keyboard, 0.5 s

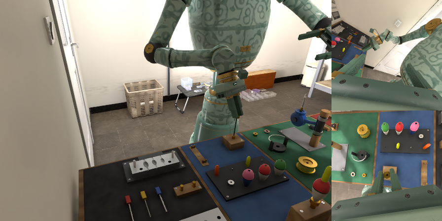R 254 375 683, 27 89 -38, -81 0 -58, 18. L 525 165 801, -98 20 -3, -12 -42 90, 110. Base. Camera 1337, -1 47 89, 100 1 0

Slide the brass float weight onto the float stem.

R> f44 x18
